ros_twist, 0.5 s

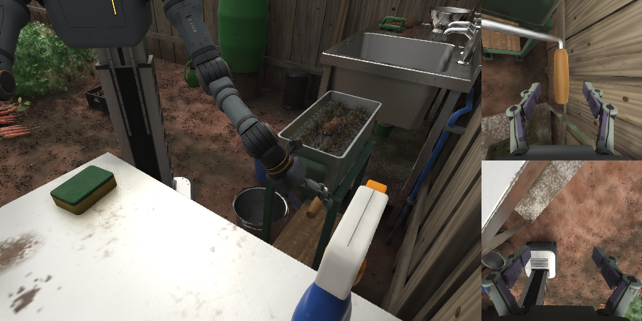R 619 -250 872, 0 0 -100, 0 -100 0, 106. L 593 523 778, 14 60 -79, 59 59 56, 77. Camera 1052 259 1280, -79 14 -60, 16 99 1

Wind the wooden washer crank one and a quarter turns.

right_twist: {linear: {x: 0.000, y: 0.000, z: 0.000}, angular: {x: 0.00, y: 0.00, z: 0.00}}
right_gripper: {position: 0.106}
left_twist: {linear: {x: -0.018, y: -0.077, z: 0.138}, angular: {x: 0.00, y: -0.01, z: 0.02}}
left_gripper: {position: 0.106}
